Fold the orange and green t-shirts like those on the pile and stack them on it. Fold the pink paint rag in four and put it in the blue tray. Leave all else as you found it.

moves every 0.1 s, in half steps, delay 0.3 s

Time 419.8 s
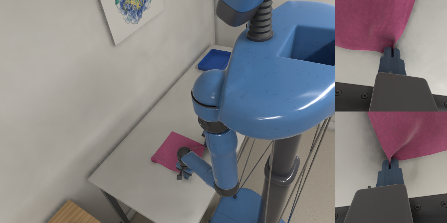C544 R510825495468594509420469552002e601742472 L477829443495600504583507445002e524745379

R491452507499500490500 L487440507515502509500
R483446511 L483438511511502509500
R477442514502500502500 L477436514506500506500
R477440516502500504500 L475434518504498506500
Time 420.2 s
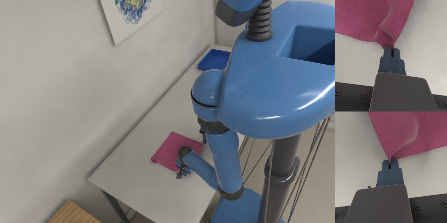C544 R508816497477597507418477553002e597743473 L475818444487598516582519446002e529743372

R475440518502500504500 L475434518504500506500
R473438518504500504500 L475436516504500504500
R473438518504500504500 L471436518504500504500
R468440520504500506500 L466438521504500506500
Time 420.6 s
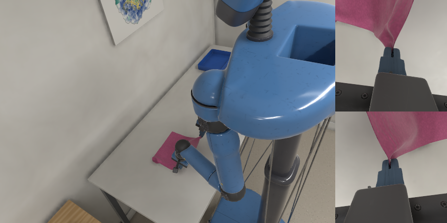C544 R503803500475596508419475553002e595743473 L469803448482596520581526447002e529744373

R460440525506500506500 L460438525504500506500
R458440527506500506500 L458440527504500506500
R458440527504502506500 L458442527503500508500
R460440527504502506500 L458440527505500508500
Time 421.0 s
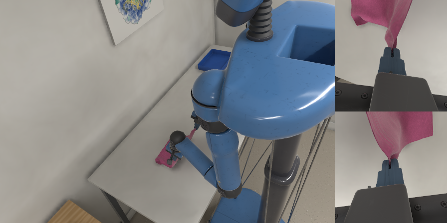C544 R496789505471595511420469552002e589745474 L462789452479595523580530448002e525745378

R460440527506500506500 L460440527506500506500
R460442527505500508500 L460442527506500506500
R458444527505500508500 L458446529503500508500
R454450529504500506500 L456450531503500508500
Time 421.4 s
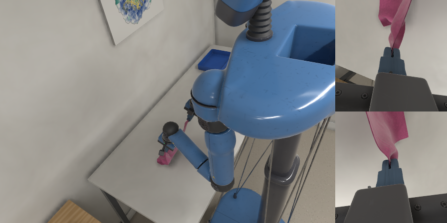C544 R487776511466593514422464551002e579746477 L453776458474593526578536449002e519746386

R454458531504500506500 L454458531506500506500
R452462530505500508500 L452462530506500506500
R454460531506500506500 L452460530505500508500
R454458531506500506500 L454458531505500508500
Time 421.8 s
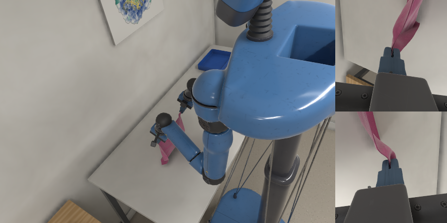C544 R477764517461590517424458550002e568745482 L443765465469591529576542450002e511745395

R454460529505500508500 L456460529504500506500
R458464527503500508500 L458464527504500506500
R462466525504500506500 L462468525506500506500
R466470523504500506500 L464468523506500506500
